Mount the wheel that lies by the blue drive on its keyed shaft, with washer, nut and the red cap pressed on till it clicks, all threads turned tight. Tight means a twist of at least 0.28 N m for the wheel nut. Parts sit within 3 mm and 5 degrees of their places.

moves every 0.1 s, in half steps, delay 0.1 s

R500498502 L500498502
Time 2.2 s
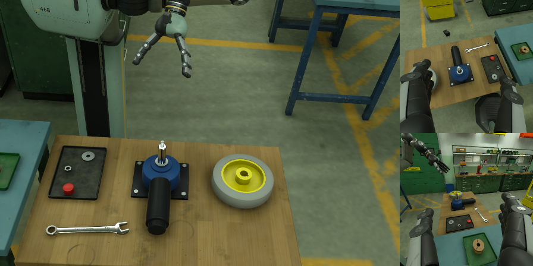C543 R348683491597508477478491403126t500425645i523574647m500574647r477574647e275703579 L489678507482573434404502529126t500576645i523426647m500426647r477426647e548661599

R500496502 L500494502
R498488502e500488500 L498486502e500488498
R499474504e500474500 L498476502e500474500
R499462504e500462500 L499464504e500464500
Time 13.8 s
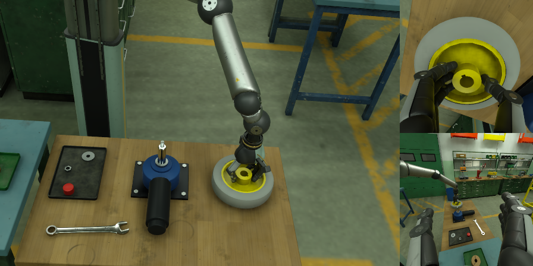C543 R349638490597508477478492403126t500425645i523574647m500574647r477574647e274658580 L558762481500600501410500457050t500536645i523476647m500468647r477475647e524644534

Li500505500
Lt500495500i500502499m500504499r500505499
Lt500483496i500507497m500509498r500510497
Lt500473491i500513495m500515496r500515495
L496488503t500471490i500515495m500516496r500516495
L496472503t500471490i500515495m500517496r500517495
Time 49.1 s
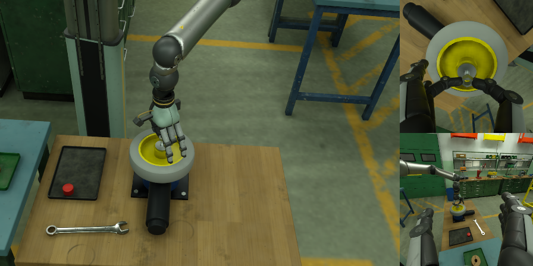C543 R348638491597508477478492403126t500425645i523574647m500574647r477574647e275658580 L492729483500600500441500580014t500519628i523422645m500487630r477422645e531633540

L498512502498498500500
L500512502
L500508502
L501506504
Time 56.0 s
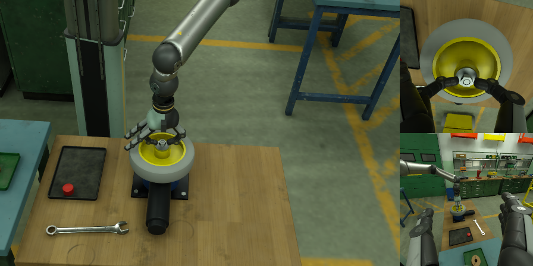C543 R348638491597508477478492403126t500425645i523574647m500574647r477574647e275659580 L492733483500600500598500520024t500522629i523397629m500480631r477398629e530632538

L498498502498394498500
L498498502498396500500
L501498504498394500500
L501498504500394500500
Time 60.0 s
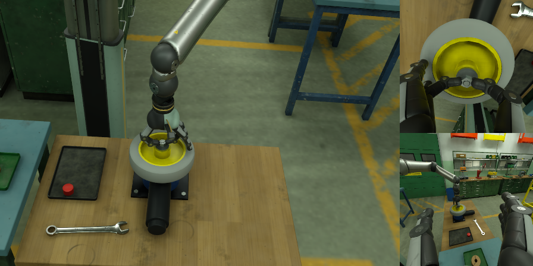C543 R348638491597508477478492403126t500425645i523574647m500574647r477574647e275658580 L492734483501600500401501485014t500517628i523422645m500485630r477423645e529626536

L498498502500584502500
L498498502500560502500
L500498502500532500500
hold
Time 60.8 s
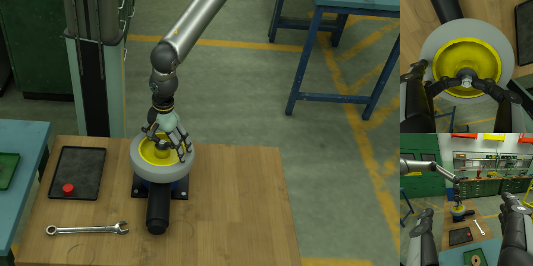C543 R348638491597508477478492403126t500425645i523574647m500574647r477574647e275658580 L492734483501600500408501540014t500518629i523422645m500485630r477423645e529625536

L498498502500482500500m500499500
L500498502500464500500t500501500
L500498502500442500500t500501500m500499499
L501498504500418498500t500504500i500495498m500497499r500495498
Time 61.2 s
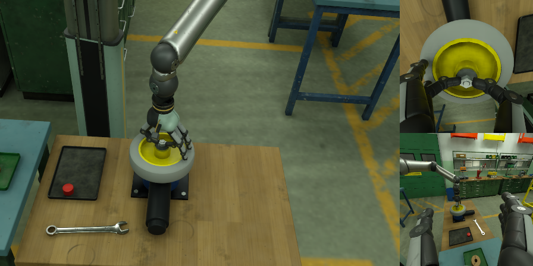C543 R348639490597508477478492403126t500425645i523574647m500574647r477574647e275658580 L492734483500600500402500520017t500519629i523422645m500484631r477423645e529625536

L500498502500400498500t500505500m500495499
L498498502498394500500t500505500i500496498m500495500e497502494
L498498502498390500500t500502500m500497500
L500498502498392498500t500499500i500490494m500500501r500489494
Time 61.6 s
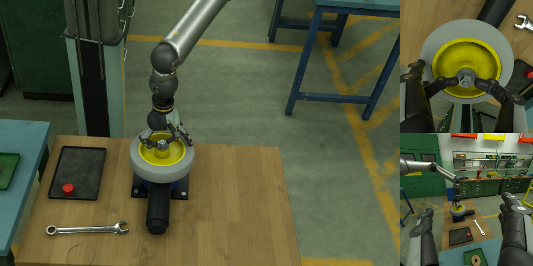C543 R348639490597508477478492403126t500425645i523574647m500574647r477574647e275658580 L492734483500600500415500448026t500523629i523418643m500479630r477418643e529626536

L501500504500392498500t500499500i500485491r500487492
L498498502500392500500i500484490r500487492
L498498502498394500500i500488492r500489492
L500498502498392500500i500493494r500492494
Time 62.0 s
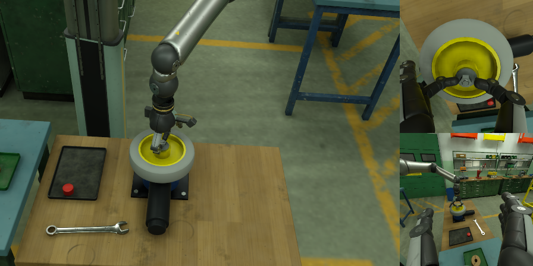C543 R348638491597508477478492403126t500425645i523574647m500574647r477574647e275658580 L492734483500600501480501402025t500523628i523403634m500479631r477406636e529628537

L500498502500394500500r500494495
L500498502500390500500i500497497r500496497e497504496
L498498502500392498500i500497498
L498498502500392498500
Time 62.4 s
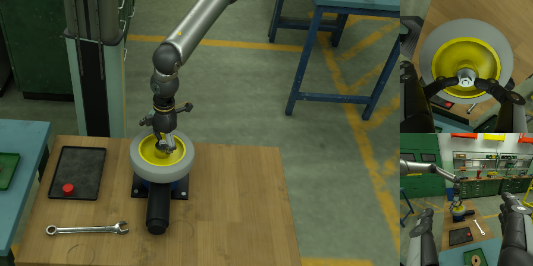C543 R348639491597508477478492403126t500425645i523574647m500574647r477574647e275658580 L492734483499600500558501419025t500523629i523401632m500480631r477398629e530630538

L498498502498392500500i500496497
L501498504498392500500i500498498e500502500
L501498504500392500500
L498498502500392500500
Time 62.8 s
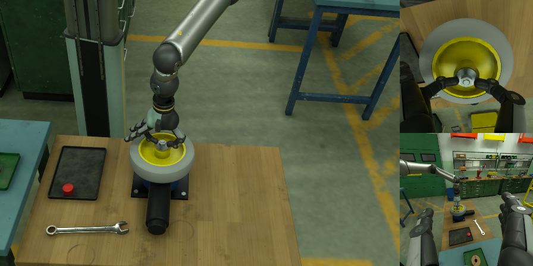C543 R348638491597508477478492403126t500425645i523574647m500574647r477574647e275658580 L492734483499600500599501487025t500523629i523398630m500480631r477398629e530631538

L498500502500392498500i500498498
L500498502498392498500i500497497
L500498502498394500500
L500498502498392500500e497502496
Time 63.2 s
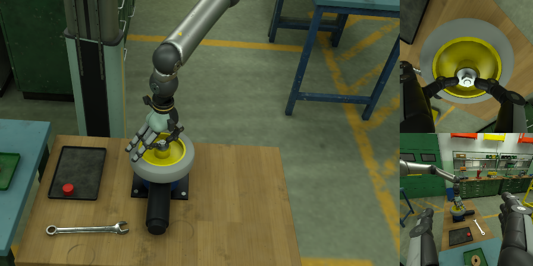C543 R348639490597508477478492403126t500425645i523574647m500574647r477574647e275658580 L492734483500600499578500563025t500523629i523400631m500480631r477398629e530633539

L498498502500390500500
L498496502500392500500
L500498502500398498500
L500498502498416498500
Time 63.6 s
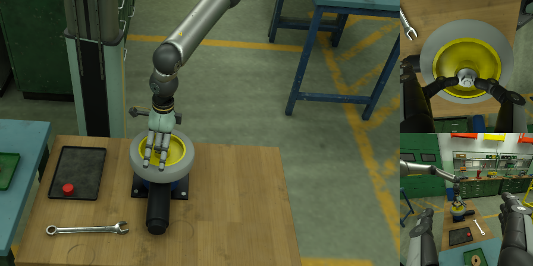C543 R348638491597508477478492403126t500425645i523574647m500574647r477574647e275659580 L492734483500600500507500600025t500523629i523400631m500480631r477398629e530633539

L498498502498440500500
L499498504500468500500
L501500504500490500500
hold
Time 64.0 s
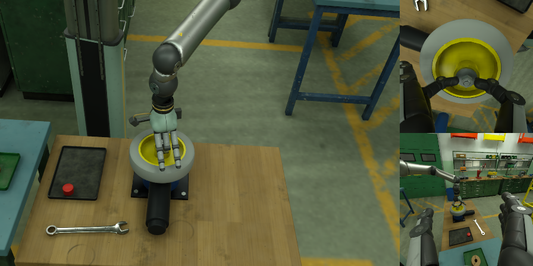C543 R348638491597508477478492403126t500425645i523574647m500574647r477574647e275659580 L492734483500600500470500595025t500523629i523400631m500480631r477398629e530635539

hold
L498496502500502500500t500498501i500498498m500502500
L498496502500506500500t500495501m500505500
L498498502500510500500t500495500m500505500
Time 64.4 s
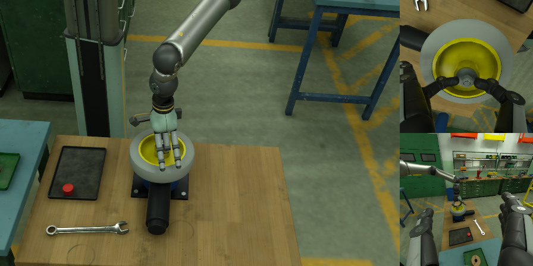C543 R348639491597508477478492403126t500425645i523574647m500574647r477574647e275659580 L492734483500600500470500596024t500522629i523400632m500480631r477398629e531635539

L498498502500518500500i500497497m500505500
L498498502500536500500t500499500
L500498502500558500500t500499499i500497498m500503498e495492491
L500498502500582500500t500497497i500501500m500507495r500503503
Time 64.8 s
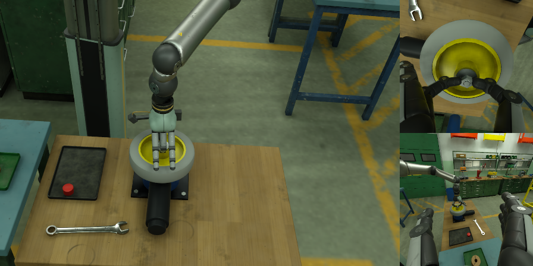C543 R348638491597508477478492403126t500425645i523574647m500574647r477574647e275659580 L491734483500600500491500600016t500519630i523401632m500484631r477398629e530635539

L500498502502600502500t500495496i500504503m500510494r500507506
L501498504502606502500i500506505m500509495r500508506
L500498502500606500500t500494497i500506505m500509496r500507506
L500498502500608500500i500507505r500506505
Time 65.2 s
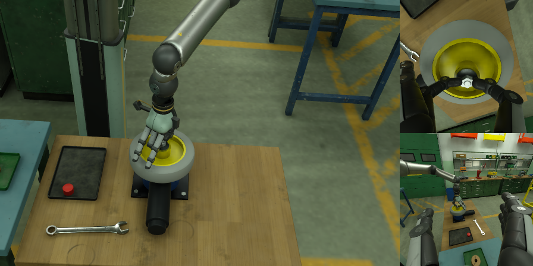C543 R348639490597508477478492403126t500425645i523574647m500574647r477574647e275658580 L491734483500600500562500579015t500519628i523404635m500486630r477405635e530633539

L500496502500608500500t500494497i500506505r500507504e495492491
L502496502500608500500t500493497i500506504
L502498500500608500500i500506504m500510496r500503502
L500498500502606500500
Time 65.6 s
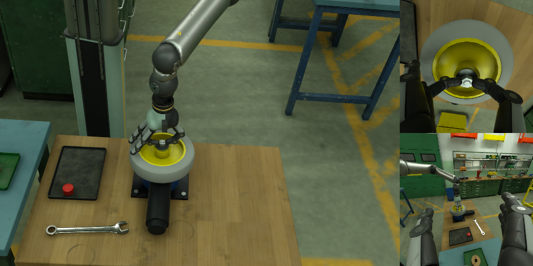C543 R348639491597508477478492403126t500425645i523574647m500574647r477574647e275658580 L491734483500600500600500508014t500518629i523411640m500485630r477415642e530632539

L500498500502606500500e495488493
L500498500500610502500
L500496500500610502500
L500498500500608500500
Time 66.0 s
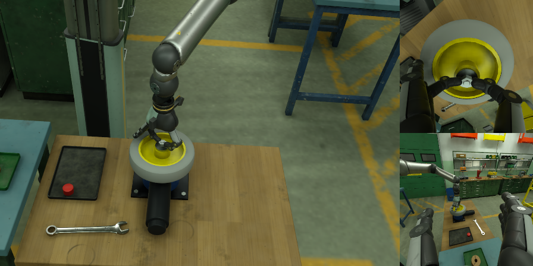C543 R348639491597508477478492403126t500425645i523574647m500574647r477574647e275658580 L492734483499600500574501433014t500517629i523415642m500485631r477414642e530630538

L498498500500606500500
L498496500500610500500
L498498500500610500500e492490487
L498498500500610500500
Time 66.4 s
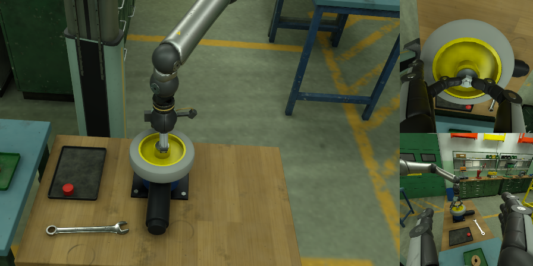C543 R348638491597508477478492403126t500425645i523574647m500574647r477574647e275658580 L492734483500600500503500400014t500517629i523415642m500485631r477414642e530629538

L498496500500610500500
L498496500500608500500
L498498500500608502500
L498498500502608502500e493488491
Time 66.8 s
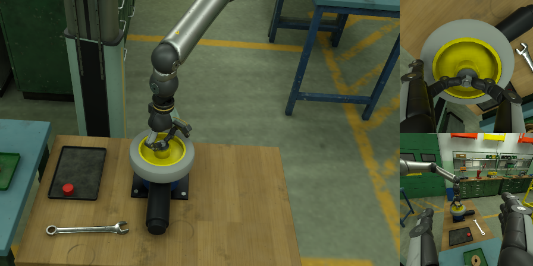C543 R348639490597508477478492403126t500425645i523574647m500574647r477574647e275658580 L492734483500600500428500430014t500517629i523415642m500485631r477414642e530628537

L498496502500608500500
L498496502500610500500
L498496502500604500500
L498496502500584500500
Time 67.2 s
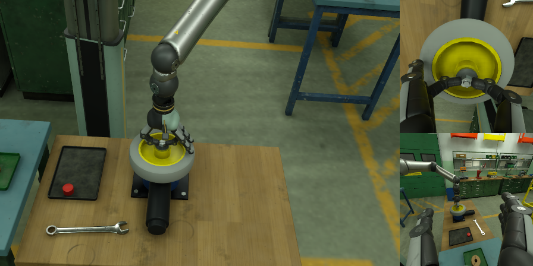C543 R348639490597508477478492403126t500425645i523574647m500574647r477574647e275658580 L492734483500600500400500505014t500517629i523415642m500485631r477413642e529626536

L498496502500558500500
L498496502500532500500t500495497m500511494
L498496502500512500500
hold
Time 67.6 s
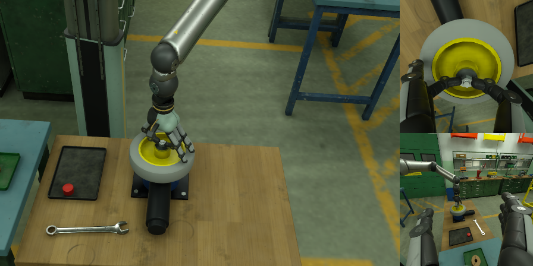C543 R348638491597508477478492403126t500425645i523574647m500574647r477574647e275658580 L492734483500600500409500541014t500517629i523415642m500485631r477413642e529625536

hold
L499496504500496500500t500496498m500508496r500498499
L499496504500494500500t500499500m500503499r500499500
L498496502500490500500t500501500m500500501
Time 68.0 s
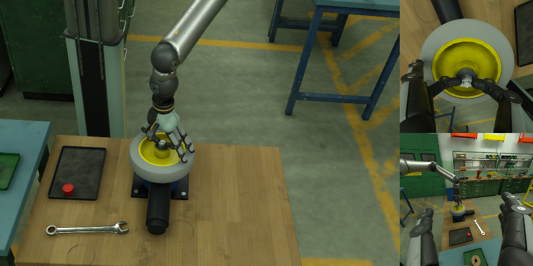C543 R348639490597508477478492403126t500425645i523574647m500574647r477574647e275658580 L492734483500600500408500540014t500517629i523415642m500485631r477413641e529625536

L498498502500484500500m500499500
L499498504500464500500t500501499
L501498504500442500500t500501499m500499499e497500496
L500498502500416500500t500503500i500499499m500497499
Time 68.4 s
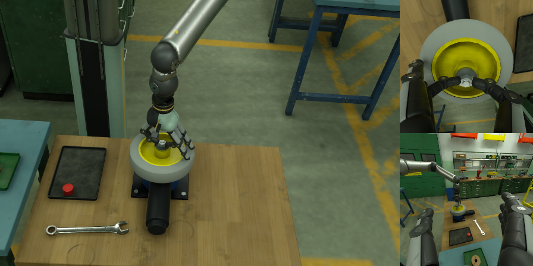C543 R348639491597508477478492403126t500425645i523574647m500574647r477574647e275658580 L492734483500600500402500519017t500519629i523415642m500483632r477414642e529626536

L498498502500400498500t500505500m500495499r500498499
L501500504500394498500m500495499
L500498502498392498500t500502500
L500498502498390500500i500492495m500499500r500492495e497504494
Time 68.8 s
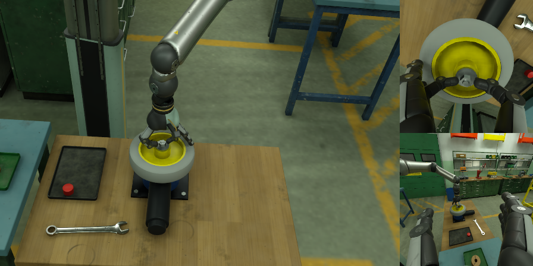C543 R348639490597508477478492403126t500425645i523574647m500574647r477574647e275658580 L492734483500600500415501448026t500523629i523414642m500479631r477413641e529627537

L498498502498394500500i500488492m500501500
L498498502500392500500i500488492r500488491
L499500504500390500500i500492493
L500498502498392498500i500495496
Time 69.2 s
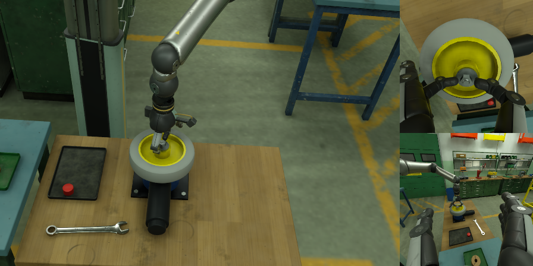C543 R348638491597508477478492403126t500425645i523574647m500574647r477574647e275658580 L492734483500600500480500402026t500523629i523403634m500479630r477405636e530628537

L500498502500392498500r500496496
L500498502500392500500r500497497e495504493
L498498500498392500500i500496496r500497497
L498498502498392498500
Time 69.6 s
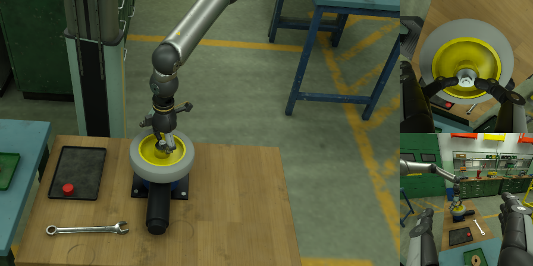C543 R348638491597508477478492403126t500425645i523574647m500574647r477574647e275658580 L492734483500600501558501418026t500523629i523400632m500479630r477402633e530630537

L499498504500392498500
L500496502500394500500
L500498502498392500500i500498498
L500498502498392500500e497504496
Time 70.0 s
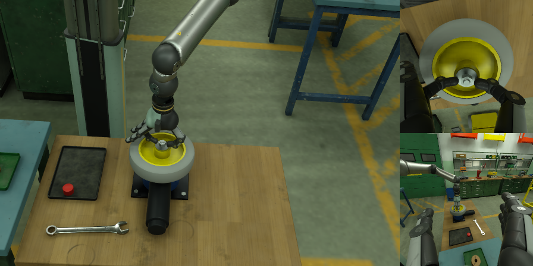C543 R348639491597508477478492403126t500425645i523574647m500574647r477574647e275658580 L492734483500600500599500487026t500523629i523401633m500479630r477401632e530631538

L499498504500392500500
L498498502498392500500i500497498
L500500502498392498500
L500498502500392498500i500496496e495502493
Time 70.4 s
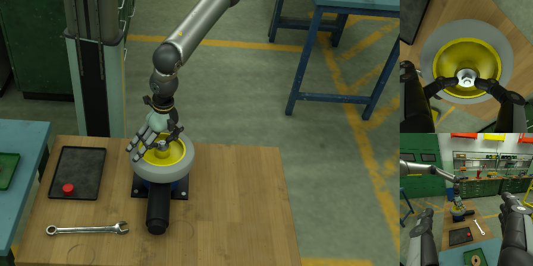C543 R348639491597508477478492403126t500425645i523574647m500574647r477574647e275658580 L492734483500600500578500563026t500523629i523401633m500479630r477401632e530633539

L498496502500392500500i500497497
L498496502498392500500
L501500504498394500500
L500498502500414500500i500499499
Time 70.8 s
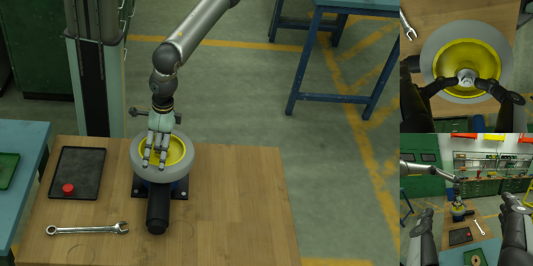C543 R348639490597508477478492403126t500425645i523574647m500574647r477574647e275659580 L491734483500600500507500600026t500523629i523398630m500479630r477401632e530633539

L500498502500440500500
L498498502500468500500
hold
hold
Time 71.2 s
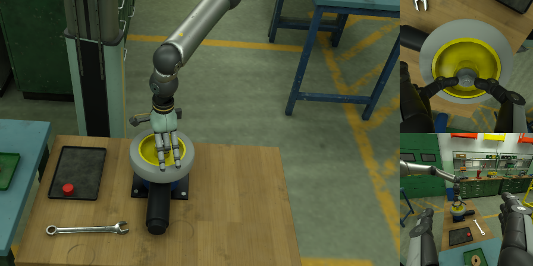C543 R348638491597508477478492403126t500425645i523574647m500574647r477574647e275659580 L492734483500600500469500595026t500523629i523398629m500479630r477401632e530635539

hold
L500498502498504498500t500497500m500503500
L500500502498506498500t500495500m500505500
L501500504500510500500
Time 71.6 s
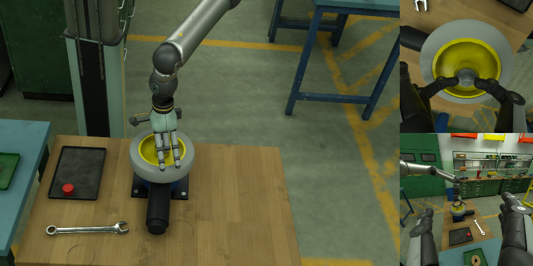C543 R348638491597508477478492403126t500425645i523574647m500574647r477574647e275659580 L492734483500600500471501596024t500522629i523398629m500480630r477401632e530635539

L501498504500518500500t500496500m500505500
L500498502500536500500t500497500m500504500
L500498502500558500500t500502500m500501500e497490494
L498498502500582502500t500499499i500502502m500504498r500498498
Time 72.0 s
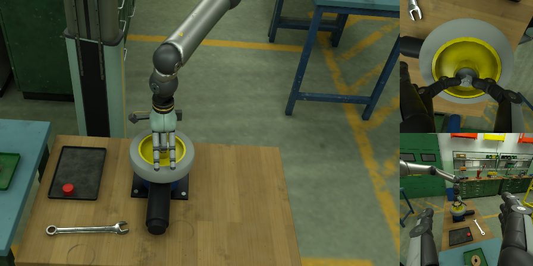C543 R348638491597508477478492403126t500425645i523574647m500574647r477574647e275659580 L492734483500600500491500600016t500518629i523398629m500484631r477401632e531635539

L498498502500600502500t500497497i500505504m500508495r500501501
L501498504500606500500t500494497i500506505m500509495r500504503
L500498502500608500500t500495497i500506505r500506504
L500498502502608500500t500494497i500506505m500510495r500506505
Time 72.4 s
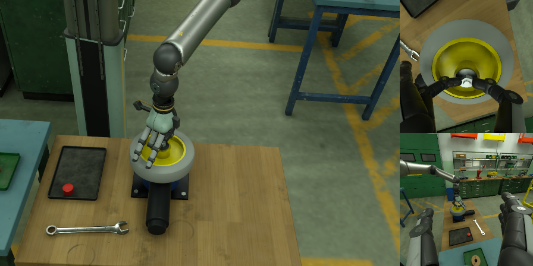C543 R348639490597508477478492403126t500425645i523574647m500574647r477574647e275659580 L492734483499600499561501579015t500518628i523402633m500485630r477404635e531633539

L500496502500608500500i500507505r500507504e495492491
L500496502500608500500i500507505r500507504
L500496502500610500500i500507504r500507504
L500498502502608500500i500507504r500507504
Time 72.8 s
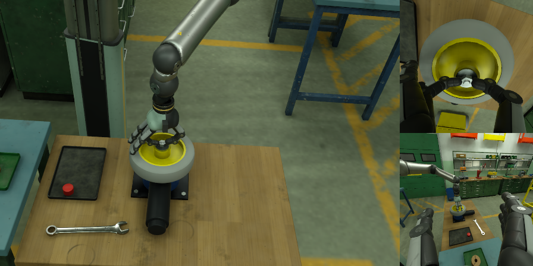C543 R348638491597508477478492403126t500425645i523574647m500574647r477574647e275659580 L492734483499600500600501509015t500518628i523409638m500485630r477413640e530632539

L502498502502608500500i500507504r500507504
L500496500500608500500i500507504r500506503e495492493
L500496500500608502500i500507504
L500498500500608502500
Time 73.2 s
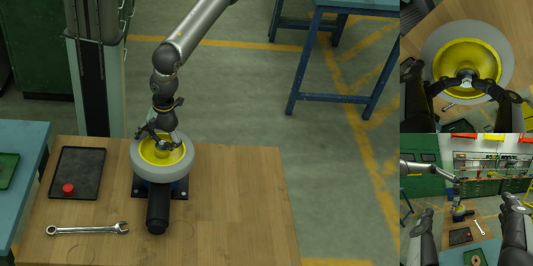C543 R348638491597508477478492403126t500425645i523574647m500574647r477574647e275658580 L492734483500600501574501433015t500518628i523417643m500485630r477420644e530631538

L500496500500606500500r500502501e495490493
L500496500500608500500
L500496500500608500500
L500496500500608500500
